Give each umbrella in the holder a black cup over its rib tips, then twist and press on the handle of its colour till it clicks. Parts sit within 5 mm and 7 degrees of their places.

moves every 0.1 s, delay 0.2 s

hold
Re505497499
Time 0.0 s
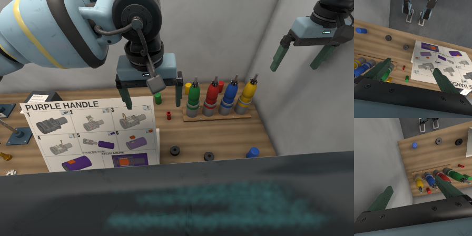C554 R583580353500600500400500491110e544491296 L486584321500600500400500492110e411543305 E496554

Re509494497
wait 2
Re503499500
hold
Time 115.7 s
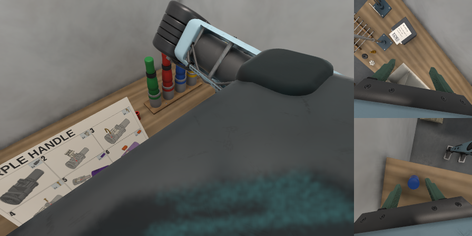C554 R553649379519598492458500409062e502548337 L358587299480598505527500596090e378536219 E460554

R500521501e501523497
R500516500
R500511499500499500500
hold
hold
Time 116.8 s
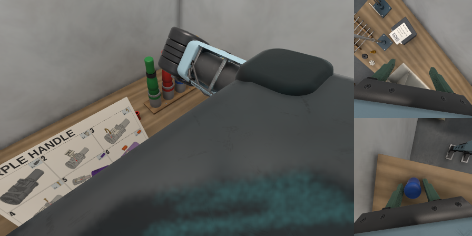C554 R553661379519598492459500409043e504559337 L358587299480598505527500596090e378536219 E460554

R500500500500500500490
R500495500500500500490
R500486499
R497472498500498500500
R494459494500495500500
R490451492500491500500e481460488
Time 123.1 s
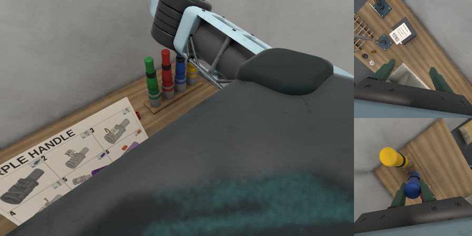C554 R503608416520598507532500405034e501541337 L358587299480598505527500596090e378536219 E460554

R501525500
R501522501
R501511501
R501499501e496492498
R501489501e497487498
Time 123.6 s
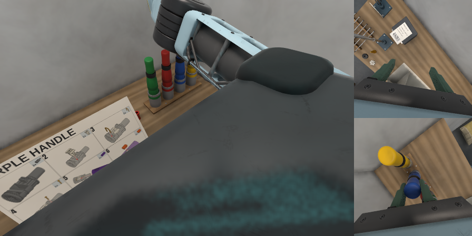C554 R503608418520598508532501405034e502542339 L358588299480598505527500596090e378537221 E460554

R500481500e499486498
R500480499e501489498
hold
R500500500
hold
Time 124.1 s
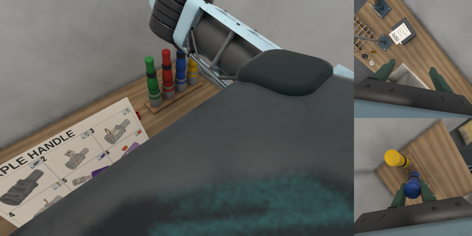C554 R503602416519598507532500405034e501537336 L358586299480598505527500596090e378536219 E460554

hold
hold
hold
hold
R500500500
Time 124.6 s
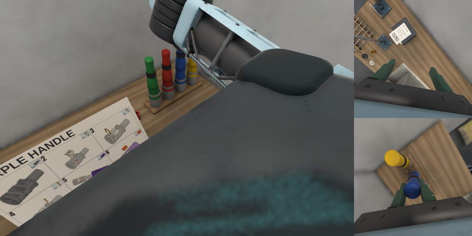C554 R503602416519598507532500405034e501537336 L358586299480598505527500596090e378536219 E460554

R500501500
R500504500
R500508500
R500510500
R500510499
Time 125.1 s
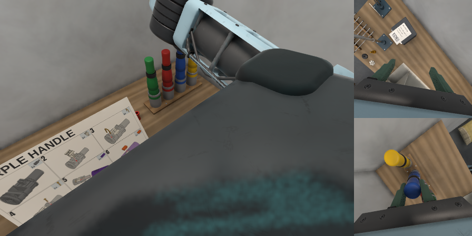C554 R503603416519598507532500405034e501537337 L358587299480598505527500596090e378536219 E460554

R500509499
R500508500500500500528
hold
hold
hold
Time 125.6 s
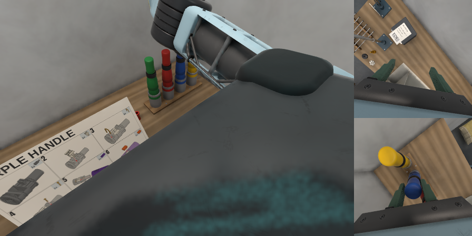C554 R503608416519598507532500405048e501540337 L358587299480598505527500596090e378536219 E460554

R500499499
R500493499
R500483500
R500472500
R500464500
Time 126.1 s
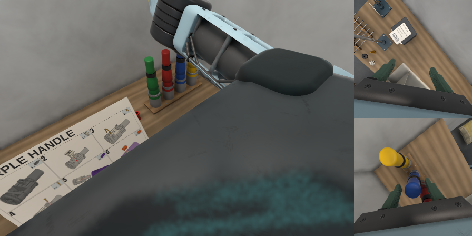C554 R503606416520598507532500405062e501540337 L358587299480598505527500596090e378536219 E460554

R500458500e503476498
R499456500500500500528
R500459500
R500465500
R500475500
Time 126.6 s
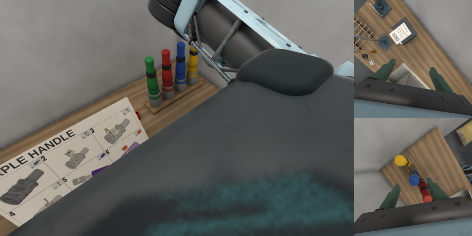C554 R503585416519598507532501405077e502529336 L358587299480598505527500596090e378536219 E460554

R500484500
hold
R500499500
hold
R500500500
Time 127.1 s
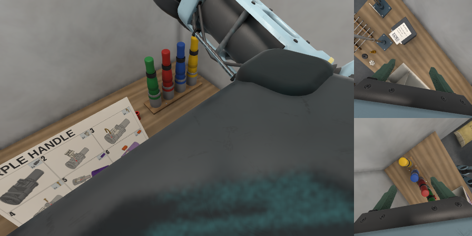C554 R503575416520598507532500405090e504524336 L358587299480598505527500596090e378536219 E460554

hold
hold
hold
hold
hold
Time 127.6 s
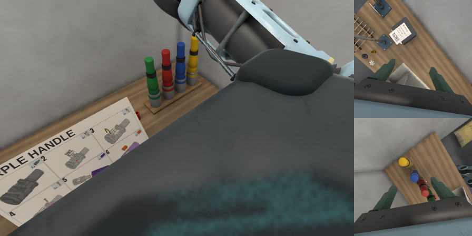C554 R503575416520598507532500405090e504524336 L358587299480598505527500596090e378536219 E460554

hold
hold
hold
hold
hold
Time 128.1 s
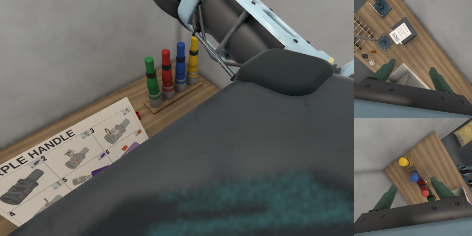C554 R503575416520598507532500405090e504524336 L358587299480598505527500596090e378536219 E460554

done
